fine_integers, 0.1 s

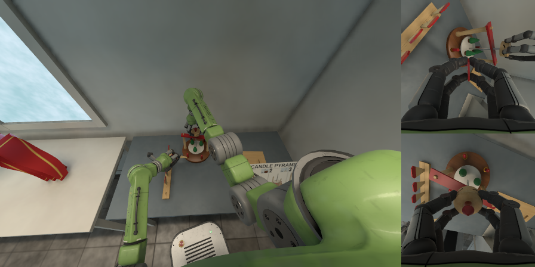R 624 -161 231, -1 -1 -100, 7 -100 1, 34, tips 19 -25 145, 18 25 145, -18 25 145, -18 -24 145. L 507 -5 199, 54 -58 -61, 25 -58 77, 0, tips 18 7 146, 18 -7 146, -18 -5 146, -18 8 146. Base. Camera 106 -24 866, 60 -20 -78, -31 -95 0
62447,-16060,23119,31316,1091,-185,3401,1894,-2540,14507,1842,2462,14507,-1842,2488,14546,-1842,-2419,14540,50747,-543,19851,22019,6024,5164,0,1824,680,14588,1842,-667,14575,-1842,-545,14604,-1842,798,14590,0,0,0

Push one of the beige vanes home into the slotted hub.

62461,-16036,23123,31317,1091,-197,1892,1834,51,13506,2042,-1237,12607,-1642,-1311,12746,-1642,1381,12540,55898,-866,21756,19492,8034,3483,41,1824,-611,13967,1842,1218,13579,-1842,1436,13511,-1842,-1183,13584,5,10,1
